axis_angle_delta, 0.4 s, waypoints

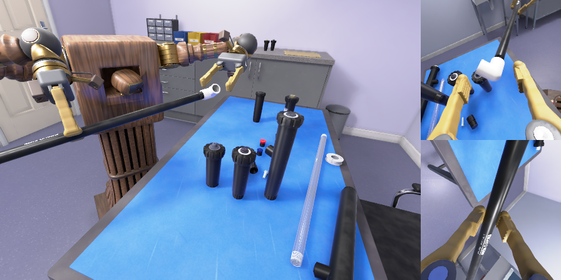R 527 -187 205, 70 7 -71, 71 -3 70, 20. L 508 185 261, 39 -82 -43, -91 -42 -3, 70. Camera 999 -163 418, -71 49 -50, 54 84 4

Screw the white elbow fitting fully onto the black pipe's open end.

right position: 0.0 0.0 0.1; rotation: 0.93 -0.20 -0.31 0.1; gripper: 0.0
left position: 0.5 0.8 -1.7; rotation: -0.57 0.81 -0.13 45.5
